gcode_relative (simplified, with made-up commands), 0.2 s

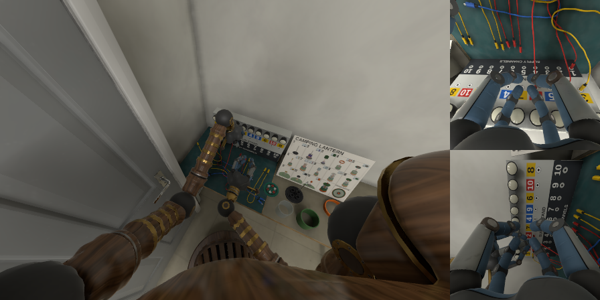R 519 -219 211, 81 -59 -1, 41 57 -71, 36, tips 0 -28 179, 27 0 179, 0 28 179, -28 0 179. L 687 -189 211, 26 -30 -92, -7 94 -33, 20, tips 0 20 179, 20 0 179, 0 -20 179, -19 0 179. Base. Head -10 54. Camera 106 -15 945, 57 -10 -81, -18 -98 0

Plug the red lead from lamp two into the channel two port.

T1 G91 G1 X-17.1 Y-18.1 Z2.4 A0.0 B0.0 C0.0 S35.9
T2 G91 G1 X-5.0 Y-24.5 Z-26.4 A2.0 B-0.6 C-0.5 S19.7
